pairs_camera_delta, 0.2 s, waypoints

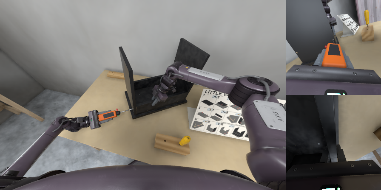R 71 55 682, -40 69 60, 32 72 -61, 18. L -215 133 624, 95 -24 21, 29 93 -24, 42. Base. Head 0 50. Camera 1432, 0 -64 -77

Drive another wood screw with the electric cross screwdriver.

R: position x=-5 y=+10 z=+6 rotation rx=-0.1 ry=-0.1 rz=-0.1 grip=-18 | L: position x=+14 y=-4 z=+2 rotation rx=+0.8 ry=-0.5 rz=-0.4 grip=-10 | base forward=+0 left=+0 turn_left=+0.0
